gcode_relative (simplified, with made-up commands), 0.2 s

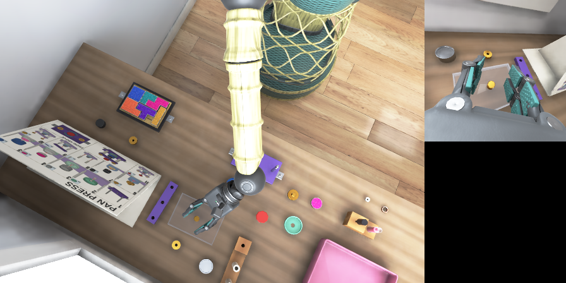R 1073 -206 877, 63 -50 -59, -62 -78 0, 51. Camera 1055 -162 1933, -21 -6 -98, -28 96 0

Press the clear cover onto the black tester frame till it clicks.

G91 G1 X0.0 Y-0.1 Z0.0
